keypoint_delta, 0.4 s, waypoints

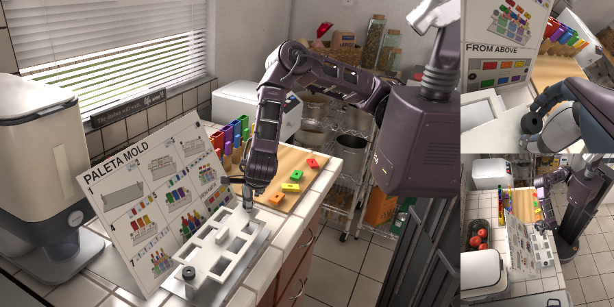R 66 563 754, 1 100 0, -2 0 100, 32, tips 13 17 105, 20 61 106, 5 61 106, -8 33 53, -18 33 47. Base. Camera 643, 2 48 88, 100 -3 0

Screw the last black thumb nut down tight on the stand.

R499499502512500507482500493t500500500i501500500m500500500r500500501l501500503 B500500500
